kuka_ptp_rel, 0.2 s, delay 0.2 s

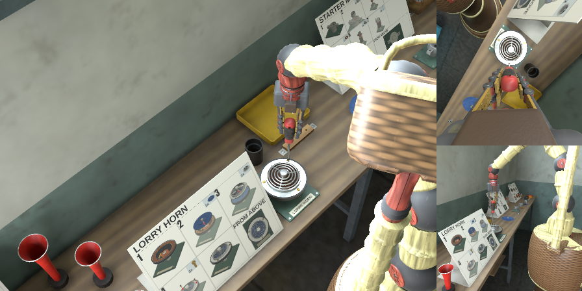R joints -7 9 22 98 0 50 -145, 561 68 250, 0 0 -100, 47 88 0, 30. Torso joints 258. Base. Camera -312 505 1552, 56 -14 -82, -34 -94 -7

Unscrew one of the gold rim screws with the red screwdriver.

PTP_REL {A1 -0.06, A2 -0.35, A3 -0.17, A4 -0.02, A5 -0.08, A6 0.47, A7 7.01}
GRIP(0.4)
